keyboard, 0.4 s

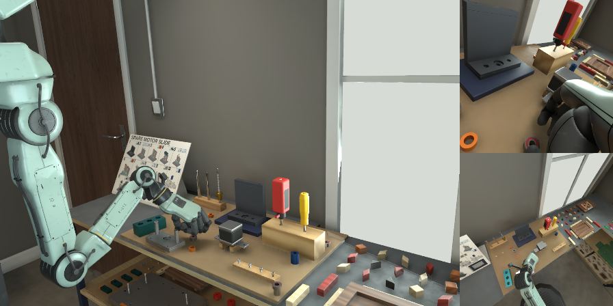R -159 601 1226, 9 97 24, 94 -1 -33, 21, tips 22 28 129, 23 84 131, 8 52 89, -13 48 80. Base. Camera 641, -1 26 97, 100 6 0

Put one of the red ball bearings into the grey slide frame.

> f15 s1
